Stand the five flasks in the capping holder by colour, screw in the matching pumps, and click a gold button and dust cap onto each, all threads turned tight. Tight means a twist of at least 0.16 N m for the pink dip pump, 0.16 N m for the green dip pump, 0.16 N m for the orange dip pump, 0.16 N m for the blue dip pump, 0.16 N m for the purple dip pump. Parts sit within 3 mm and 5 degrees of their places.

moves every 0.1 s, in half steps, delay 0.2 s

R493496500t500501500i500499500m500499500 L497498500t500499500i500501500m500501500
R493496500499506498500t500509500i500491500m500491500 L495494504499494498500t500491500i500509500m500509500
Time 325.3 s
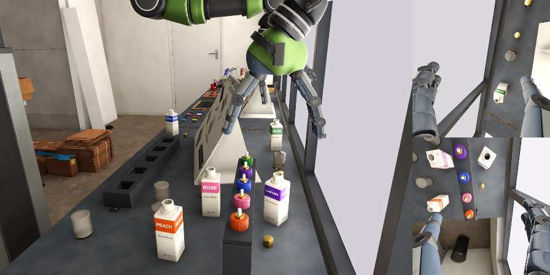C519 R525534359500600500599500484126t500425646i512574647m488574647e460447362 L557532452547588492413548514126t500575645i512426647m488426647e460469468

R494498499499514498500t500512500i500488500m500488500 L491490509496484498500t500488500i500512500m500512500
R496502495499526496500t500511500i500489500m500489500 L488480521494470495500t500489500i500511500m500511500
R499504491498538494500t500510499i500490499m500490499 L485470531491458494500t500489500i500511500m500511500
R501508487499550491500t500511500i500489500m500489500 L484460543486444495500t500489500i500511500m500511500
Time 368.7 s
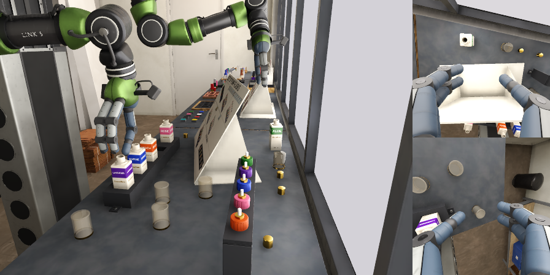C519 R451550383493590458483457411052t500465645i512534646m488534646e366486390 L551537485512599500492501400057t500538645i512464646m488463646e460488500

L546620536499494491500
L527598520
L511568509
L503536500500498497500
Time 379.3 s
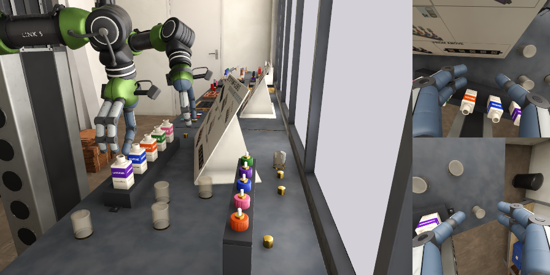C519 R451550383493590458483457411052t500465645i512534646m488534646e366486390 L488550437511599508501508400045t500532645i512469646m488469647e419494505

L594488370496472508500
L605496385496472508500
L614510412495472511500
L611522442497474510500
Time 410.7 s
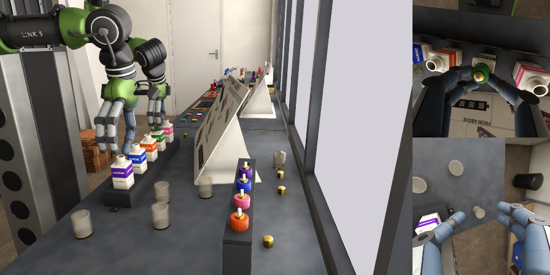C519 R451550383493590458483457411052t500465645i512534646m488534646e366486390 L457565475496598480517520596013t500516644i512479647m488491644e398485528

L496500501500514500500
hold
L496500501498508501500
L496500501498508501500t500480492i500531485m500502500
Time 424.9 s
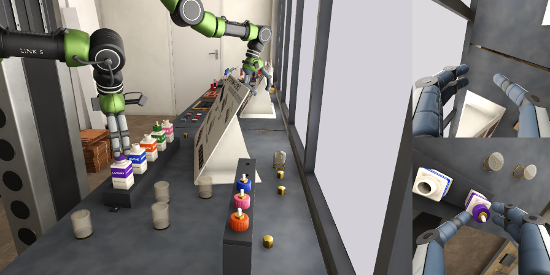C519 R443561410513598483558478422035t500473645i512525646m488525646e367485376 L559550559534594493406534501040t500529646i512472647m488472647e481472526

R496500495498350501500
R495500494500350503500
R498500494498350501500
R498500494498350501500
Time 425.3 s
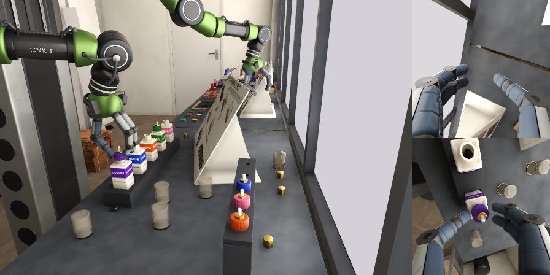C519 R443562409522598499597478495035t500473645i512525646m488525646e370486375 L559550559534594493406534501040t500529646i512472647m488472647e481472526

R499500496498350501500
R499500496498350501500
R501500494498348501500
R501498494498348501500
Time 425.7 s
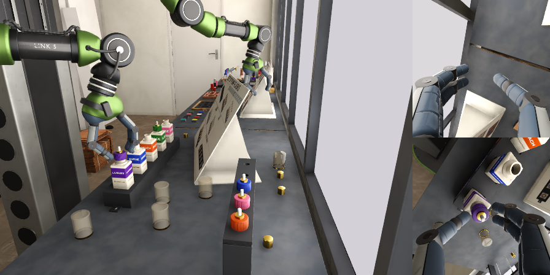C519 R443562409515598516567478571035t500473645i512525646m488525646e372486372 L559550559534594493406534501040t500529646i512472647m488472647e481472526

R502498496497348500500
R502498499499350498500
R502500499499350498500
R502500499499350498500
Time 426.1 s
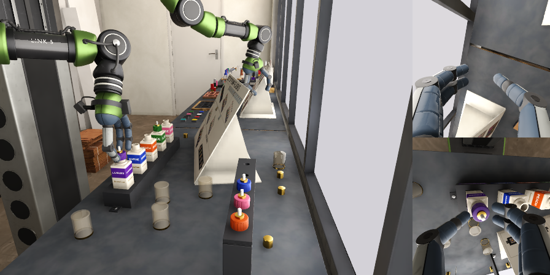C519 R444562409495598521477479595035t500473645i512525646m488525646e372485369 L559550559534594493406534501040t500529646i512472647m488472647e481472526

R501500502499348498500
R501500502499348498500
R500502503502352499500t500503500i500496500m500496500
R501502502502372499500t500509500i500495500
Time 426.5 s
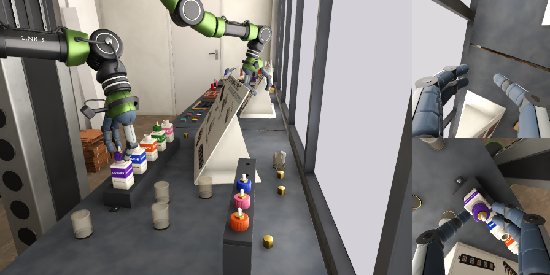C519 R444562409481598511417479552035t500473645i512525646m488525646e369483367 L559550559534594493406534501040t500529646i512472647m488472647e481472526

R501504502500402497500t500504500m500496500
R500502500500464497500t500504500i500495500m500496500
R498502497502524499500t500503500i500495500m500496500
R496502495502582499500t500501500i500499500m500499500
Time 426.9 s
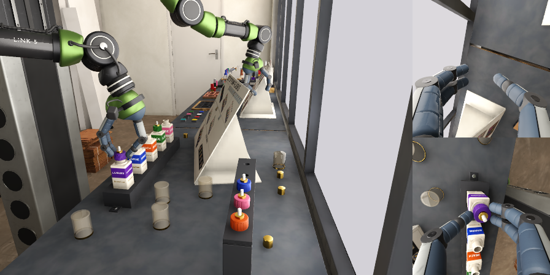C519 R444562409479598499402479498024t500479645i512520647m488520646e366482368 L559550559534594493406534501040t500529646i512472647m488472647e481472526

R495502494502620499500t500504499i500497499m500497499
R495502494500642500500t500509497i500493498m500494498
R495502494499650498500t500513495i500490496m500491497
R495502496497652500500
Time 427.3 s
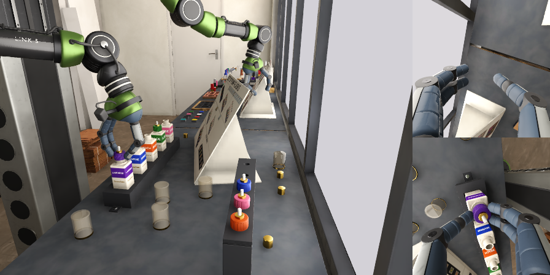C519 R444562409483598513422478559021t500481645i512519647m488519646e368483367 L559550559534594493406534501040t500529646i512472647m488472647e481472526

R495500496497652500500t500512496i500489496m500490497
R493500497498650501500
R493500497500650500500m500491497
R493500500500650500500
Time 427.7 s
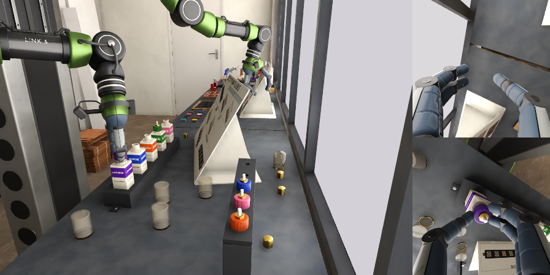C519 R443563409497598521485479597020t500481644i512519646m488518646e371485368 L559550559534594493406534501040t500529646i512472647m488472647e481472526

R493500500500650500500
R494500502500650503500
R495502504501650502500
R496500505501650502500
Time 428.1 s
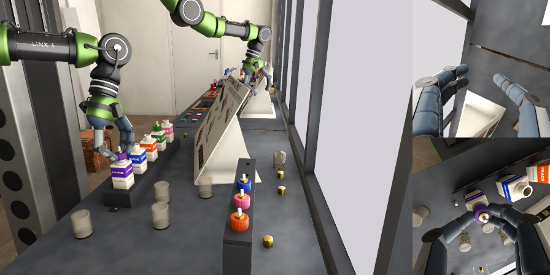C519 R443563409515598516564478574020t500481644i512519646m488518646e372486372 L559550559534594493406534501040t500529646i512472647m488472647e481472526

R495500504501652502500
R498500504501652502500
R498502504501652502500
R500502503500650500500
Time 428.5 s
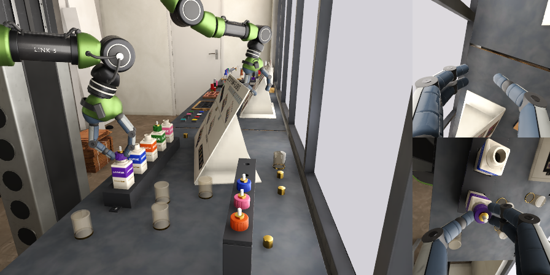C519 R443563410521598497597479487020t500481644i512519646m488518646e371486375 L559550559534594493406534501040t500529646i512472647m488472647e481472526

R500500503500650500500
R501500502502650499500
R501500502502652499500
R503502500502652499500
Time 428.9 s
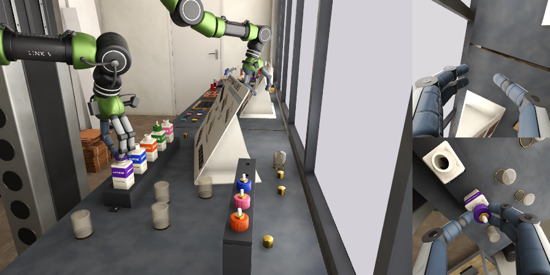C519 R443563410511598481553478418020t500481644i512519646m488518646e368485376 L559550559534594493406534501040t500529646i512472647m488472647e481472526

R503502500502650499500
R502500499502648499500
R500500497502644499500
R503500498502626496500
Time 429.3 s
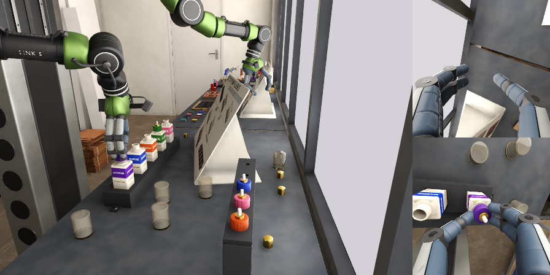C519 R444563410495598478481478404020t500481644i512519646m488518646e365483375 L559550559534594493406534501040t500529646i512472647m488472647e481472526

R503500498502604496500
R500500500500568497500t500510497i500491497m500493498
Rt500508498i500492498m500495499
R497500500
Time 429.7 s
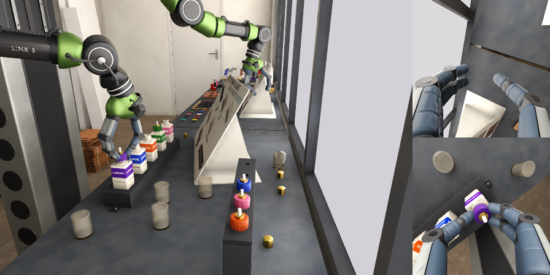C519 R444563410484598486427479435020t500481644i512519646m488518646e364482372 L559550559534594493406534501040t500529646i512472647m488472647e481472526

hold
Rm500494498
hold
Rt500504499i500495499m500496499
R499500498500496500500t500501500i500499500m500499500
R497500500500484500500t500499500i500501500m500502500
